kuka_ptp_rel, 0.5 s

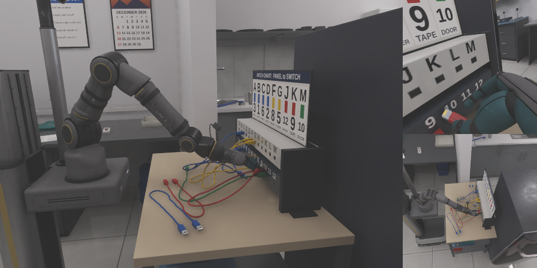R joints 43 34 26 111 4 -27 51, 610 -159 97, 77 36 -53, 42 -91 0, 13, tips 13 21 105, 13 57 105, 6 36 62. Torso joints 483. Base. Camera 352 -933 394, 12 97 -23, 99 -13 -3

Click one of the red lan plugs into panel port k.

PTP_REL {A1 -1.27, A2 2.48, A3 -0.63, A4 -1.34, A5 0.51, A6 -1.26, A7 -0.83}
GRIP(12.4)
